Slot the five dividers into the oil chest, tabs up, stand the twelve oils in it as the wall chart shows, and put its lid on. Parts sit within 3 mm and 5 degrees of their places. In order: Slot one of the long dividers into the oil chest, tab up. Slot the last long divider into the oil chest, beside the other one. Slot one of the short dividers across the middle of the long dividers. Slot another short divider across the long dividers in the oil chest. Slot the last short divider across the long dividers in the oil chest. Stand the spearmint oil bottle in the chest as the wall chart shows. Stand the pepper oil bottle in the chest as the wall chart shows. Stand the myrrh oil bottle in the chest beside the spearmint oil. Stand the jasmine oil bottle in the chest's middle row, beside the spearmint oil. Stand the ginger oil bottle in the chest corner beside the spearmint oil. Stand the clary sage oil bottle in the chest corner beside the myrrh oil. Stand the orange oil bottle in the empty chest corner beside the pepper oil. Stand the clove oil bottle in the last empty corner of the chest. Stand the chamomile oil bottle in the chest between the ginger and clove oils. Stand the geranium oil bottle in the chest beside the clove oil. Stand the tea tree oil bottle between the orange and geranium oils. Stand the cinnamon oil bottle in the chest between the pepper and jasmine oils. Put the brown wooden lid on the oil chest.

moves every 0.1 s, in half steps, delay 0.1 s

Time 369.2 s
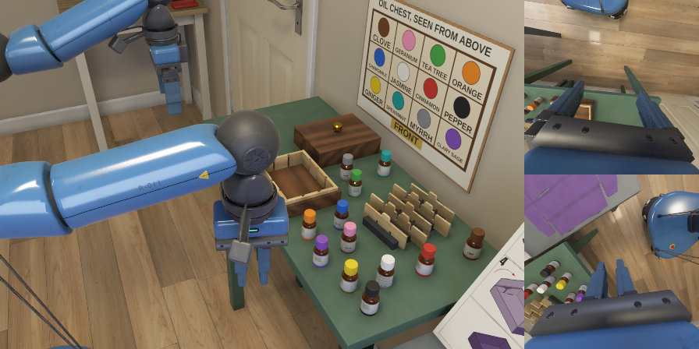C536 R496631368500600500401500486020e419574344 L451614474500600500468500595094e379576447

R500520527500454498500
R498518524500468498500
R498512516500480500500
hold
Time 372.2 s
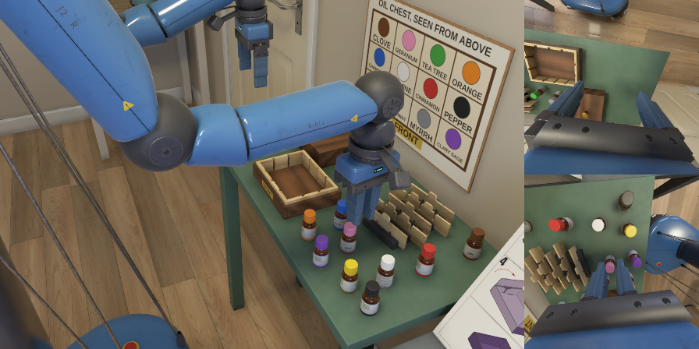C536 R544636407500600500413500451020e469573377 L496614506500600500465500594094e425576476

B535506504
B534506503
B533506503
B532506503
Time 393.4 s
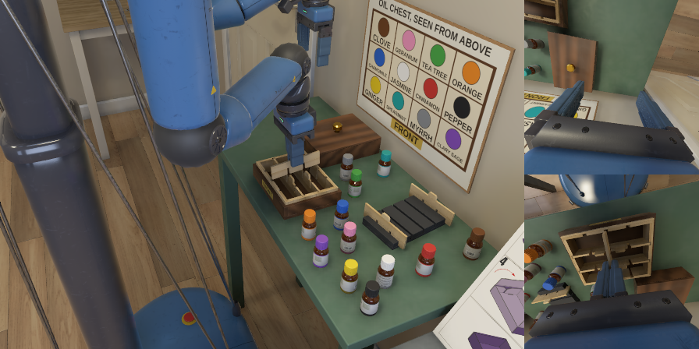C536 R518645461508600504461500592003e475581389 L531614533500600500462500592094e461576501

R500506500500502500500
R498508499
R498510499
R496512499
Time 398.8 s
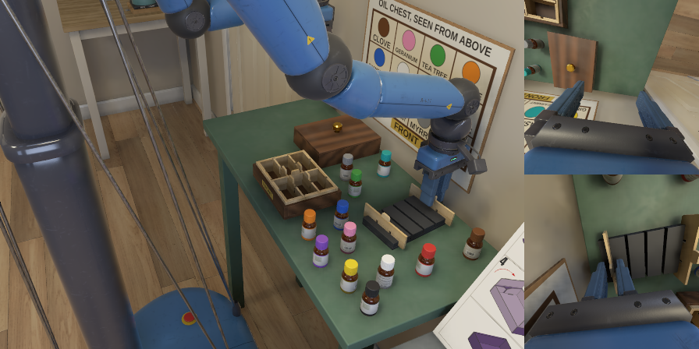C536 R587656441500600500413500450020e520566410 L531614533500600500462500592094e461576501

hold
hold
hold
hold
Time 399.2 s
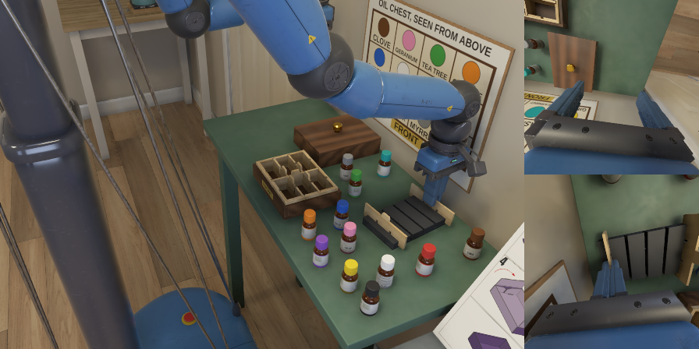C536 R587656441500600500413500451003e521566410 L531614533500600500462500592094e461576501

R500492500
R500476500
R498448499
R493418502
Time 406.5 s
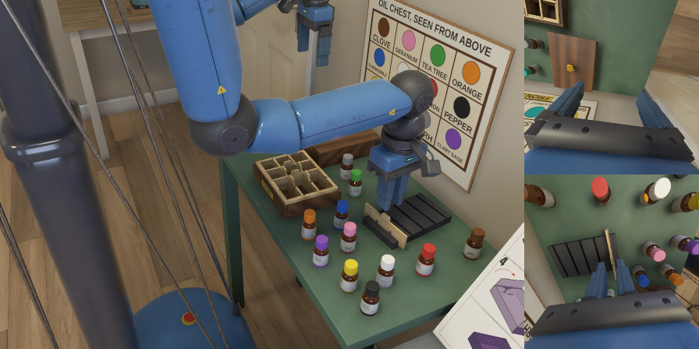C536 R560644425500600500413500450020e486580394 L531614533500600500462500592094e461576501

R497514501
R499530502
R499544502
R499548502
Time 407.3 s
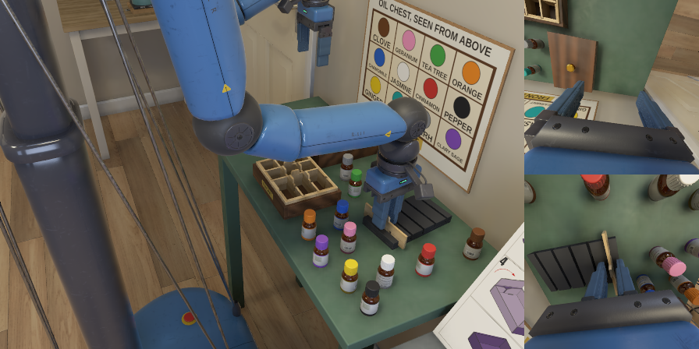C536 R560656425500600500413500450020e488580394 L531614533500600500462500592094e461576501

hold
hold
hold
R500498500
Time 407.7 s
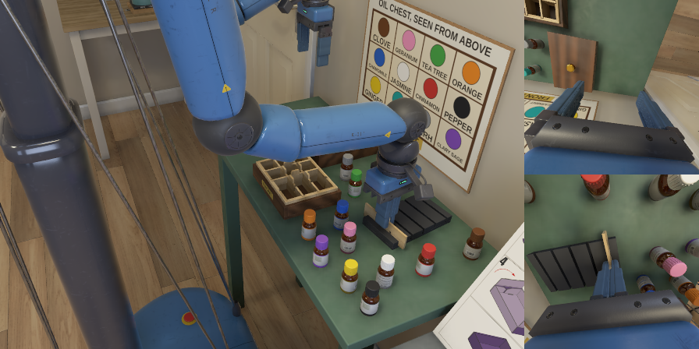C536 R560656425500600500413500450003e488580394 L531614533500600500462500592094e461576501

R500484500
R498466499
R497440501
R492420504500504500500
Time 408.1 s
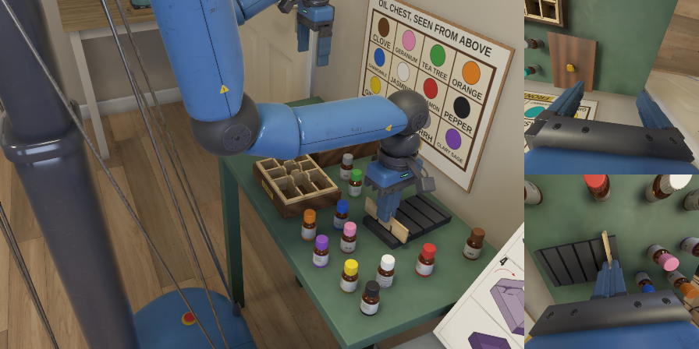C536 R560651425500600500413500450003e487580394 L531614533500600500462500592094e461576501

R479430512500522500500
R468452523502540501500
R459474529503550499500
R457490531504556499500
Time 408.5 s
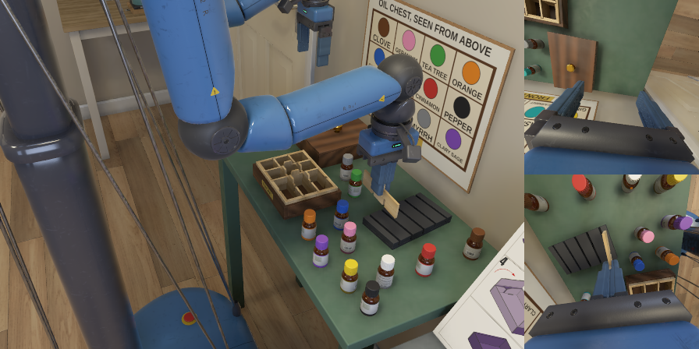C536 R553637429501600501403502475003e481581392 L531614533500600500462500592094e461576501

R456498532504560499500
R456500532504560501500
R457500531504558501500
R457500531504558499500
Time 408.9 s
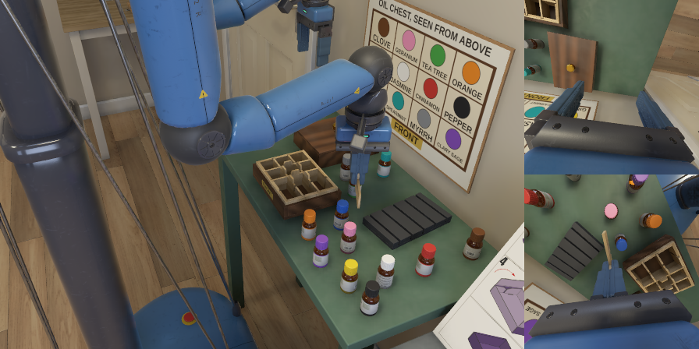C536 R545637436502600503401502514003e477581390 L531614533500600500462500592094e461576501

R457500531504560499500
R457498531504560499500
R457500531504558499500
R457500531504558499500
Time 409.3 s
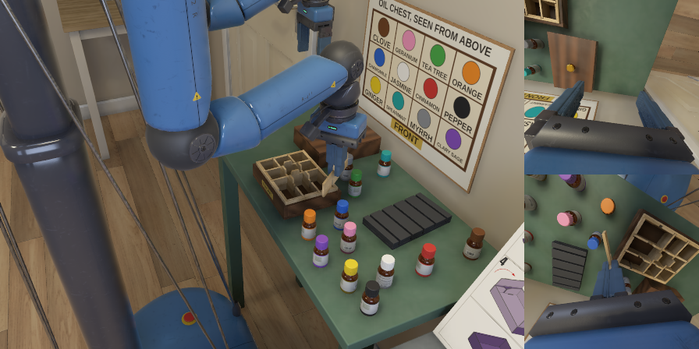C536 R534637443506600504421502561003e472581386 L531614533500600500462500592094e461576501

R457500531504560499500
R457504531504558501500
R457516531504550501500
R462528528502538501500
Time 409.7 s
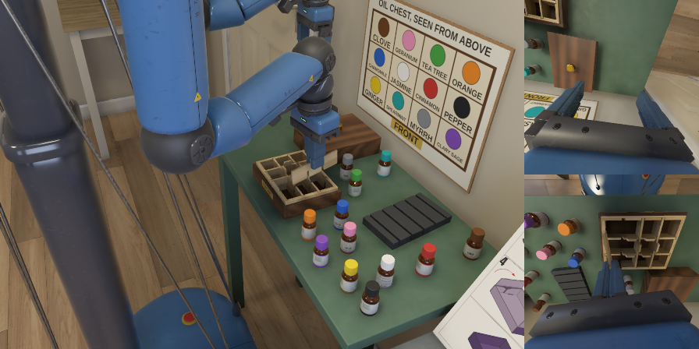C536 R526638450508600503450501586003e472581385 L531614533500600500462500592094e461576501

R476532518502522501500
R491530508
R498518499
hold
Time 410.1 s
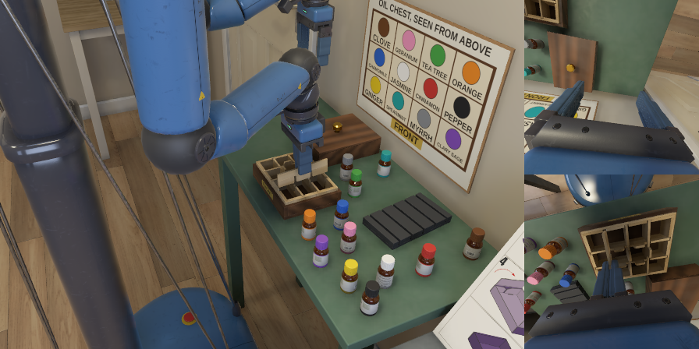C536 R521644453508600503462500593003e472581384 L531614533500600500462500592094e461576501

R500500500
hold
R500500500
R500504500
R500506500
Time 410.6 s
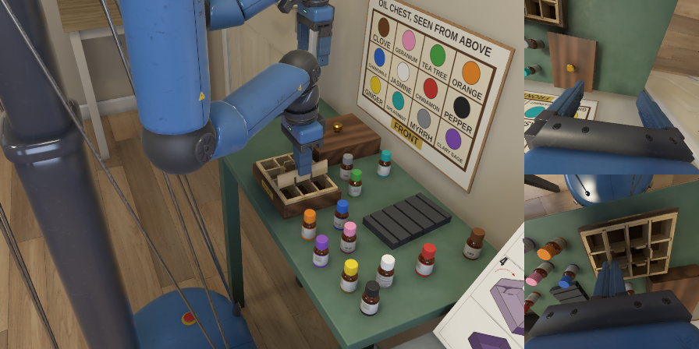C536 R521645453508600503462500592003e472581384 L531614533500600500462500592094e461576501

R498508499
R496510499
R496510499
R496514499
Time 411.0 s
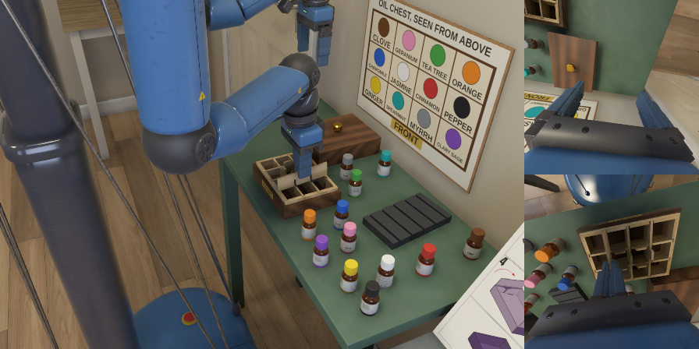C536 R521646453508600503462500592003e472581384 L531614533500600500462500592094e461576501

R496518499498500506500
R498520499495500511500
R498522499496500511500
R500522500497500510500
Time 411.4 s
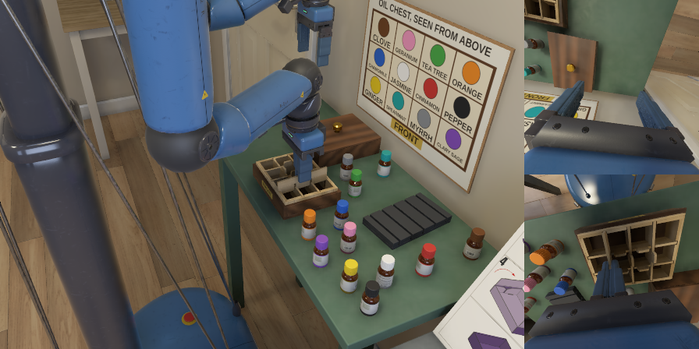C536 R521650453505600502462500592003e474581386 L531614533500600500462500592094e461576501

R498522499
R498520499
R498514499
R500506500
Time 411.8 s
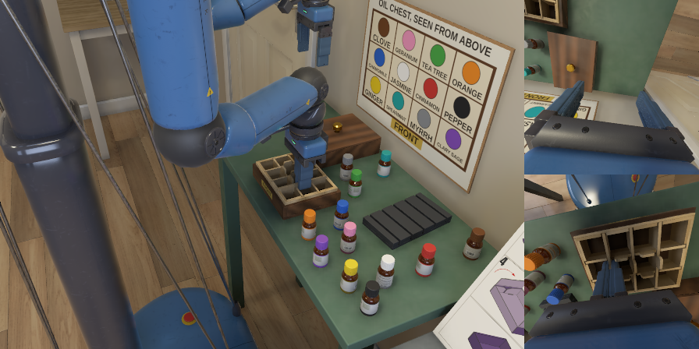C536 R521655453500600500462500592003e475581389 L531614533500600500462500592094e461576501

R500502500
hold
hold
R500502500500500500511
hold
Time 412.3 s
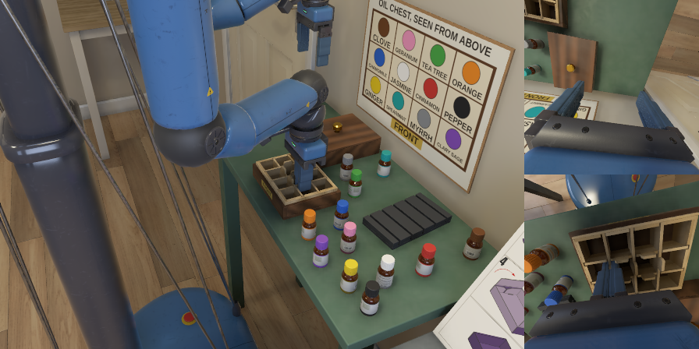C536 R521655453500600500462500592003e475581389 L531614533500600500462500592094e461576501

hold
R500500500
R500488500 L504502493500500500460
R498470499 L513510479500500500460
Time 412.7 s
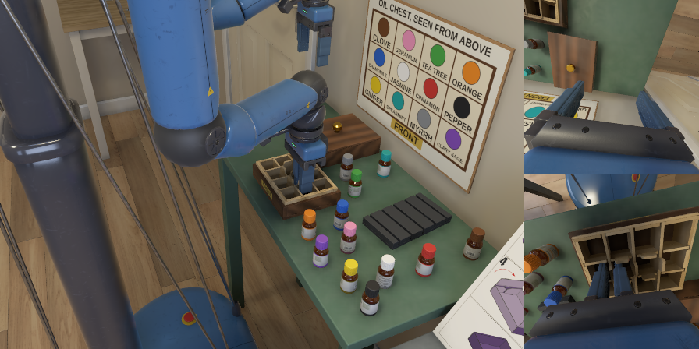C536 R521655453500600500462500592014e475581389 L531614533500600500462500592094e461576501

R501448490500500500528 L529520455501500496460
R508428475 L547532429502500492500
R517434445501500498500 L561540412505500491462
R529466408 L565544405505500489500
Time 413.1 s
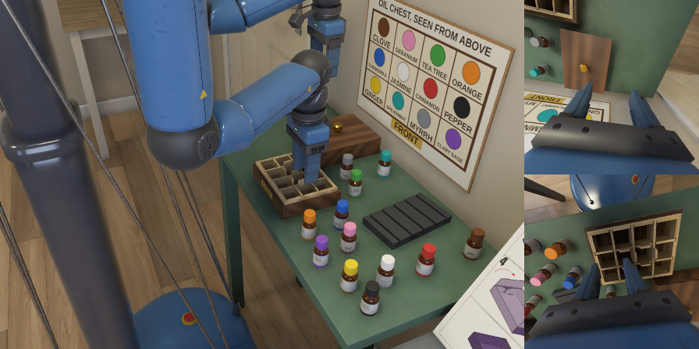C536 R522643449501600501462500592042e473581386 L539620521503600501462500592058e462576498

R536490384501500498500 L566544401504500489500
R539500374501500496500 L566544401504500489500
R538504371499500496500 L568544402504500489500
R537506373499500496500 L568546404504500489500
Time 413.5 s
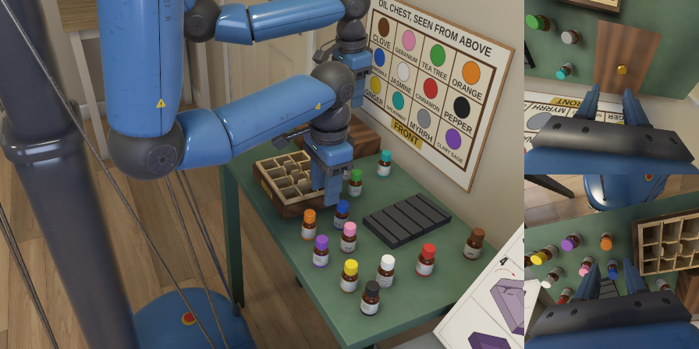C536 R530640424503600502462499592042e463579380 L554630499510599505462499592042e467575492

R539506374499500496500 L565542407502500488500
R540506372499500496500 L558538415502500488500
R539504376 L546530433503500490500
R536504385497500497500 L531520455
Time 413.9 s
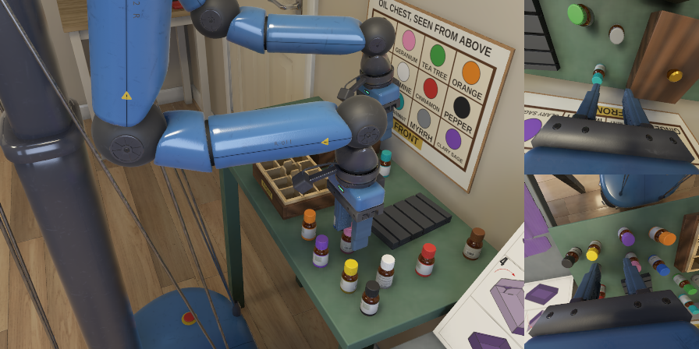C536 R539641396505600504462498592042e456579386 L567639480518598508462500592042e477570485

R527504408497500497500 L518508476
R517502438499500497500 L507502490
R511500466
hold
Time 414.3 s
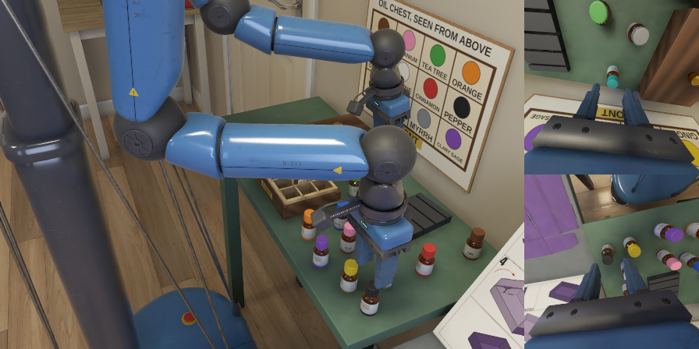C536 R544642379507600504462499592042e461580392 L571641475519598508462500592042e482567482

L499498502
R498500499
hold
L500506500
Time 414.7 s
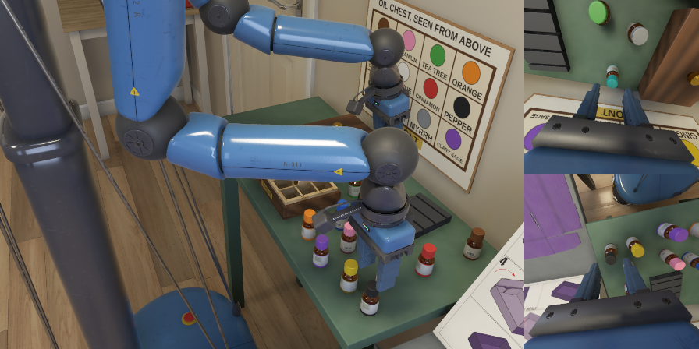C536 R544642378507600503462500592042e462580392 L571641475519598508462500592042e482567482

L501518503
L503528503
L502536501
L500534500
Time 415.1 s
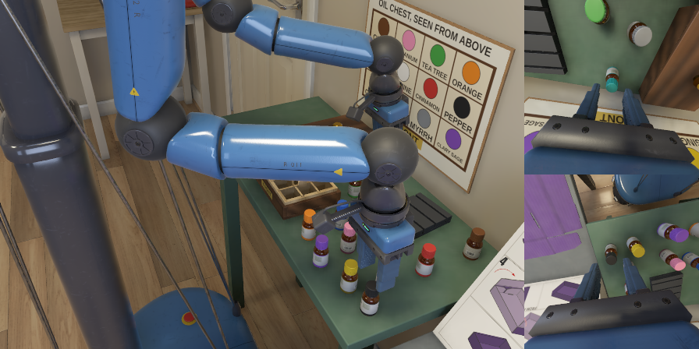C536 R544642378507600503462500592042e462580392 L571646475519598508462500592042e483566482

L498524499
L500512500500500500460
L498506499500500500460
L498500499500500500460
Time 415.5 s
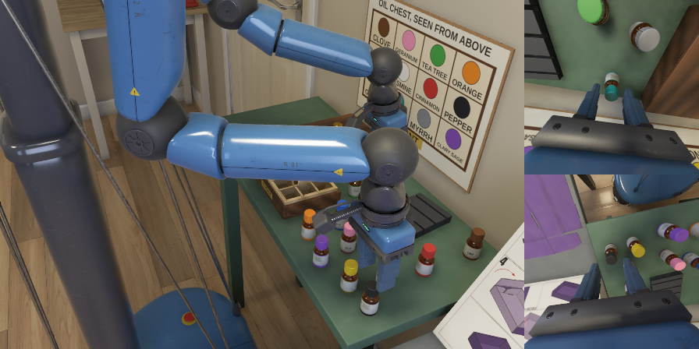C536 R544642378507600503462500592042e462580392 L571651475519598508462500592042e486564481

hold
L500500500500500500468
hold
hold
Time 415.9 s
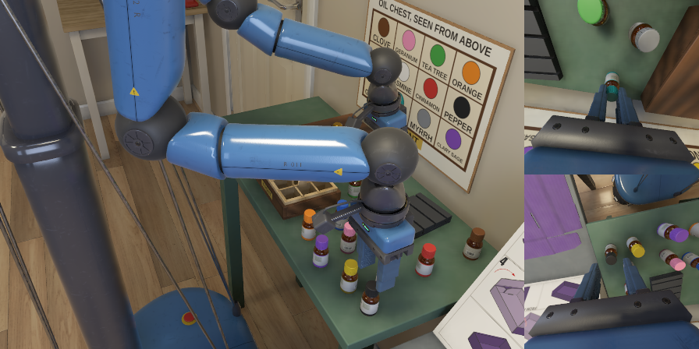C536 R544642378507600503462500592042e462580392 L571651475519598508462500592020e486565481

hold
L500492500
L500476500
L500446500
L496412499
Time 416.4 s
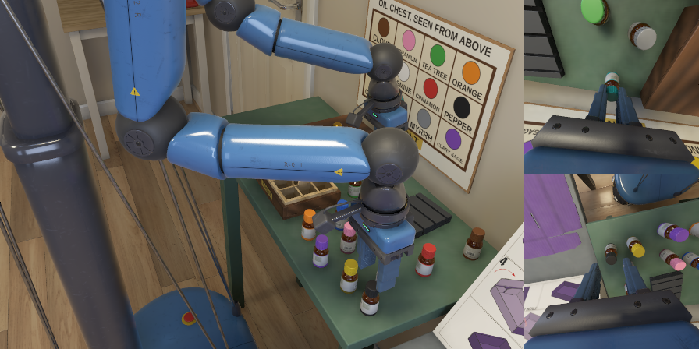C536 R544642378507600503462500592042e462580392 L571647475519598508462500592020e485565481

L475404494
L443420488
L411448483
L386478477
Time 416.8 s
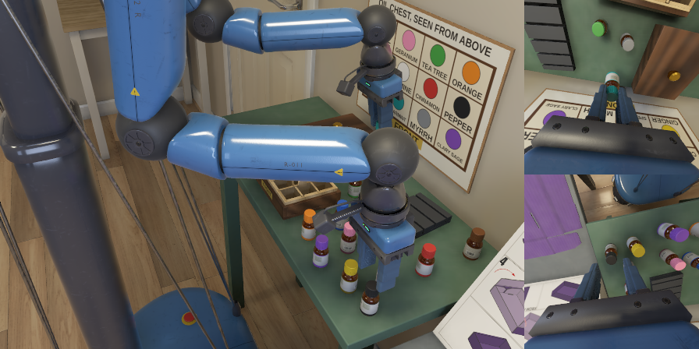C536 R544642378507600503462500592042e462580392 L562628473520598508462500592020e474571482

L372496475
L370502474
L370502474
L370502474
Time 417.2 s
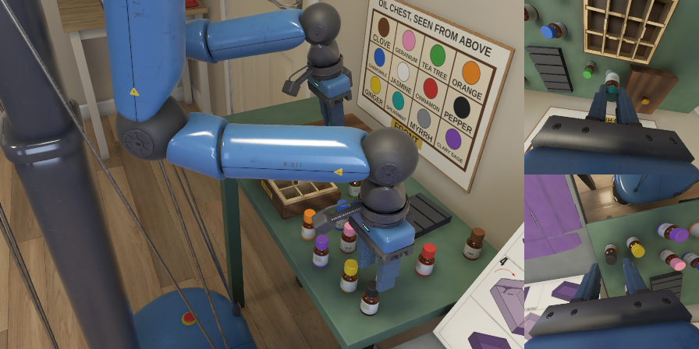C536 R544642378507600503462500592042e462580392 L535627468520598508462500592020e450579485

L378510475
L396524478
L427534486
L464538493
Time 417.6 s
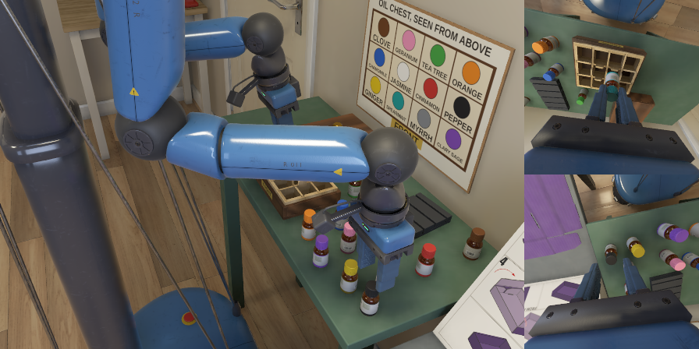C536 R544642378507600503462500592042e462580392 L510630463520598509462500592020e429581492

L490530497
hold
L500502500
hold
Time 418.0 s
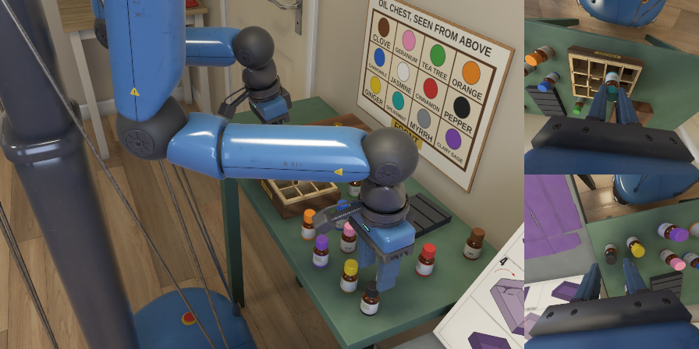C536 R544642378507600503462500592042e462580392 L508635462519598508462500592020e425580494

hold
R498508499 L497508501
R496518499 L497518501
R498522499 L500532500
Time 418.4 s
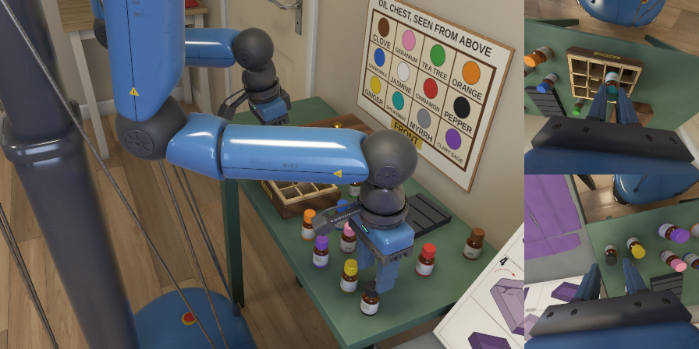C536 R544643378507600503462500592042e462580392 L507636462519598508462500592020e425580494

R500526500 L501542498
R502526501 L501544498
R500524500 L500538500
R498518499 L500526500
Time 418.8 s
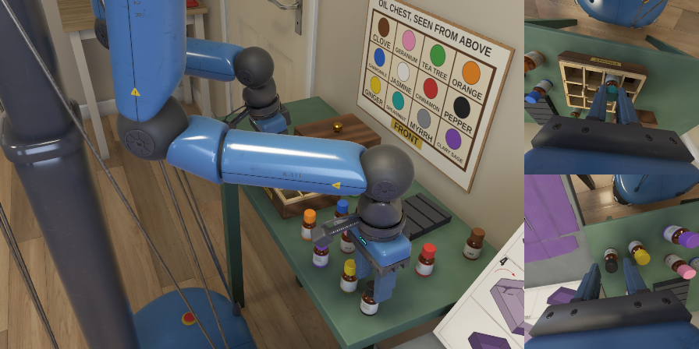C536 R544649378507600503462500592042e462580392 L507646462519598508462499592020e425580494

R498512499500502500460 L500514500498500499510
R500506500500502500460 L500506500500500500505
R500502500500500500460
hold
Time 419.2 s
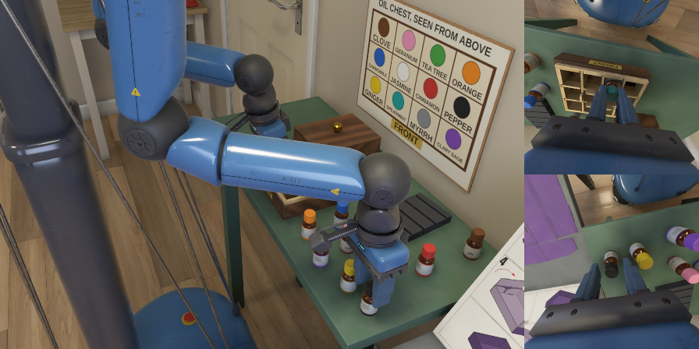C536 R544651378507600503462500593042e463580392 L507648462519598508462500592022e426580493

hold
R500498500500500500474
R500498500
hold
R500496500 L497496501
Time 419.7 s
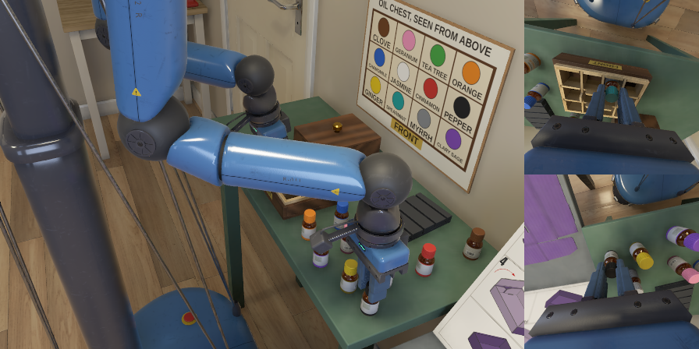C536 R544651378507600503462500593021e463580392 L507649462519598508462500592025e426580493

R500484500 L500482500
R500468500 L501468503
R499438502 L504458522
R498412508 L509454547
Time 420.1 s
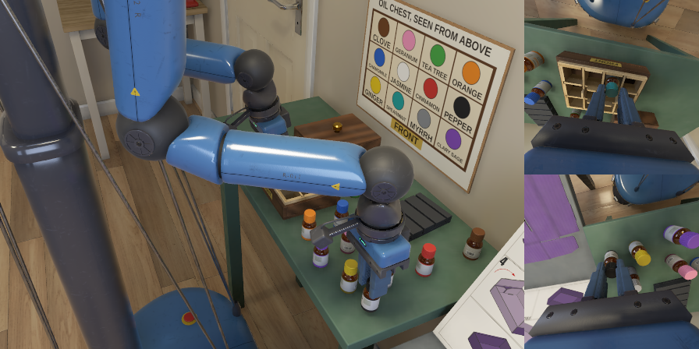C536 R544646378507600503462500593021e462580392 L508644463519598508462500592025e424580494

R490410531 L515468578
R482424559 L522488603
R474456590 L524498617
R467486613 L524500617
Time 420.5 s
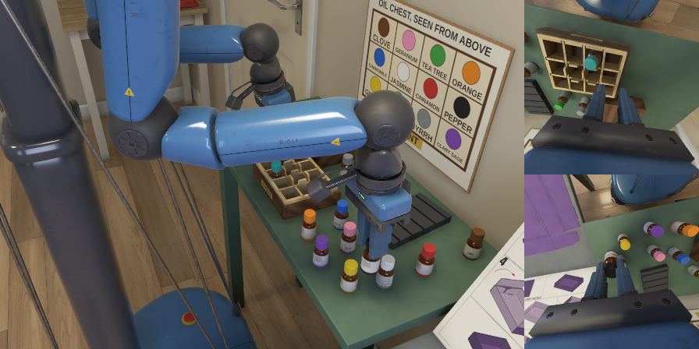C536 R542629385507600502462500593021e459579391 L511638479519598508462500592025e422580492

R464498621 L521500607
R464500621 L518500591
R464500623 L515500565
R464502623 L509500538
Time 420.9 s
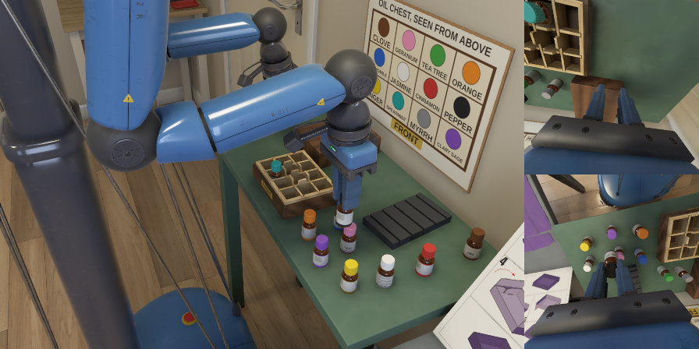C536 R533627413507600502462501593021e457578380 L516638504519598507462500592025e426580487

R463502625 L505500518
R462504622
R467516605
R474530584
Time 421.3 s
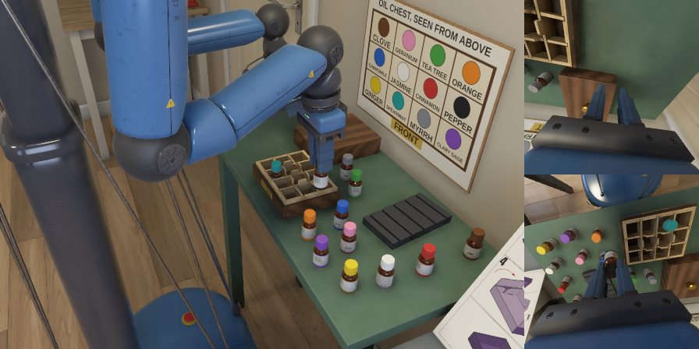C536 R526628437507600502462501593021e466580380 L517638507519598508462500592025e427580487

R485534548
R495532517
R499520504
hold
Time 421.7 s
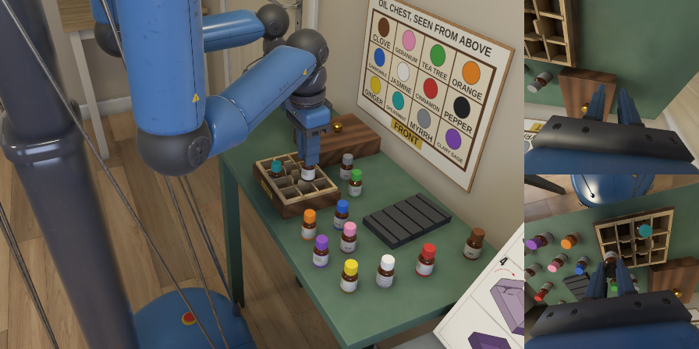C536 R523635448506600503462500593021e471580383 L517638507519598508462500592025e427580487

hold
L499500502
hold
R500500500
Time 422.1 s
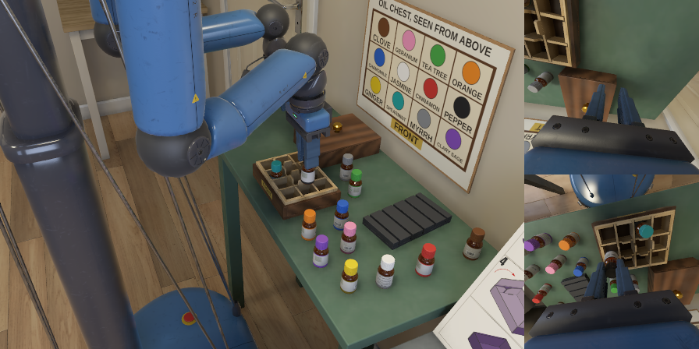C536 R523636448507600503462500593021e471580383 L517638507519598508462500592025e427580487

R500504500
R498512499
R498524499
R498538499
